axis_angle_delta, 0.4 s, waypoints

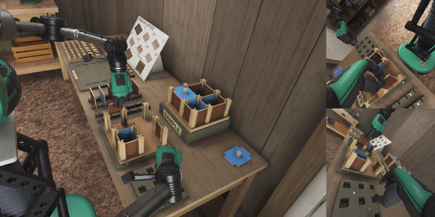R 442 -254 112, 18 30 -94, 46 82 35, 19, tips 15 23 125, 15 71 125, 6 43 74, -10 41 66, -21 39 59. L 402 59 174, 2 36 -93, 12 93 36, 1, tips 16 -39 125, 24 -56 125, 7 -54 125, -10 -43 56, -22 -41 51. Base. Camera 190 -638 703, 42 67 -61, 87 -48 6

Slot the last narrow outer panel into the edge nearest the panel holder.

right position: 0.0 0.0 0.0; gripper: 1.9; thumb: 0.0 0.0 0.0; index: 0.0 0.0 0.0; middle: 0.0 0.0 0.0; little: 0.0 0.0 -0.1
left position: 0.0 2.3 0.1; rotation: -1.00 0.01 0.00 17.5; gripper: 0.0; thumb: 0.0 -1.5 -0.6; index: -0.1 0.6 -0.2; middle: -0.1 0.9 -0.5; ring: 0.0 0.0 0.1; little: 0.1 0.1 0.1
base: 0.0 0.0 0.0
